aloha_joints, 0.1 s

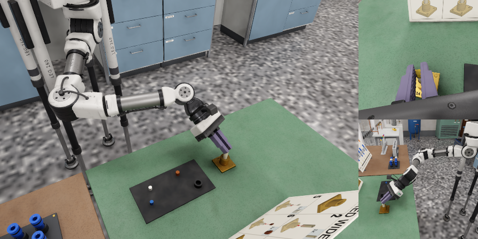R joints 48 76 -91 106 -150 61 63, 902 67 880, 81 9 -58, 11 -99 0, 10. Torso joints 604. Camera 1162 -434 1496, -51 54 -68, 71 70 3
[0.845, 1.331, -1.586, 1.852, -2.621, 1.067, 1.092, 0.09, 0.604]

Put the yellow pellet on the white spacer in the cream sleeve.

[0.845, 1.331, -1.586, 1.852, -2.621, 1.068, 1.092, 0.25, 0.604]
